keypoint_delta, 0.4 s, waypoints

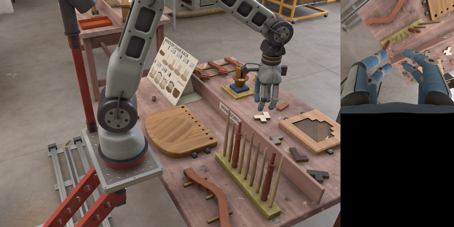R 308 574 882, 1 100 0, 4 0 100, 36, tips 18 -30 147, 18 22 147, -18 22 147, -18 -22 147. Base. Camera 1012, -1 57 82, 100 2 0

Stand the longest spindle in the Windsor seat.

R525537457500500529504500467t500513498i500490496m500490496r500510496 B500500500
